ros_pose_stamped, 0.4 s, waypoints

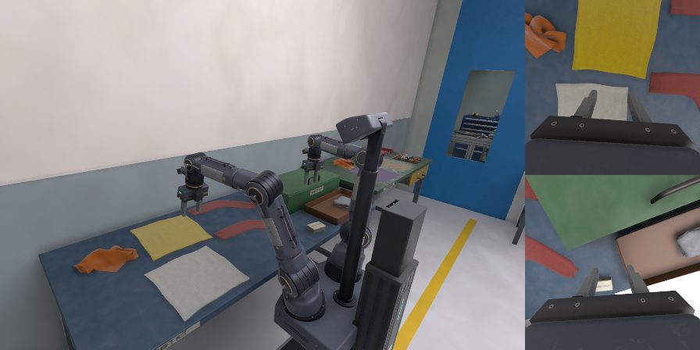R 412 -330 1005, 3 -1 -100, -26 -97 0, 51. L 519 339 996, 22 0 -98, 0 -100 0, 56. Base. Camera -379 867 1523, 65 -68 -33, -70 -71 6
right_pose: {position: {x: 0.4123, y: -0.3298, z: 1.0053}, orientation: {x: 0.991, y: -0.129, z: 0.015, w: 0.004}}
right_gripper: {position: 0.0510}
left_pose: {position: {x: 0.5195, y: 0.3391, z: 0.9961}, orientation: {x: 0.994, y: 0.001, z: 0.110, w: 0.000}}
left_gripper: {position: 0.0560}
base: {forward: 0.0000, left: 0.0000, turn_left: 0.000}

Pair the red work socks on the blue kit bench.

right_pose: {position: {x: 0.4475, y: -0.1991, z: 1.0072}, orientation: {x: 0.972, y: -0.232, z: 0.042, w: 0.008}}
right_gripper: {position: 0.0535}
left_pose: {position: {x: 0.6321, y: 0.2442, z: 0.9629}, orientation: {x: 0.976, y: 0.002, z: 0.216, w: 0.001}}
